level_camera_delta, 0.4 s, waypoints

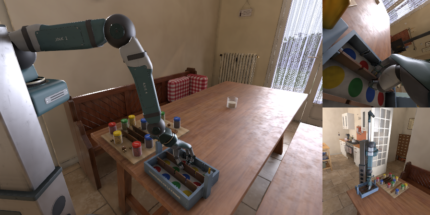R 94 521 574, 13 95 -28, 90 1 43, 17, tips 15 31 125, 24 63 126, 6 63 125. Base. Camera 1303, -1 39 92, 100 2 0

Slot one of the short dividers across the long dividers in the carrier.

R497459503500500500499t499499500i500499500m500500500 B500500500
